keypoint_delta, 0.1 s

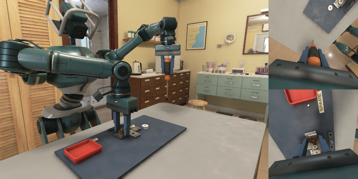R -45 247 527, 0 100 0, -74 0 68, 38. L 156 61 750, 1 100 -1, -95 2 32, 29. Base. Camera 279, 0 19 98, 100 0 0

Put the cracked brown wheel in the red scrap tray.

R500500500471500526528500474 L500500500527499491472500510 B500500500
